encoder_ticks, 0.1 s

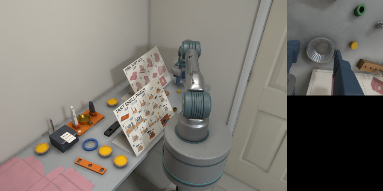R joints 77 73 51 6 67 -64, 215 -665 35, 5 21 -98, 26 94 21, 89. Torso joints 310. Base. Camera -8 939 1119, 24 -76 -60, -96 -30 0
2919,2876,2632,2119,2807,1316,89,310,0,0,2048

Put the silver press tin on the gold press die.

2919,2876,2645,2122,2786,1311,72,310,0,0,2048
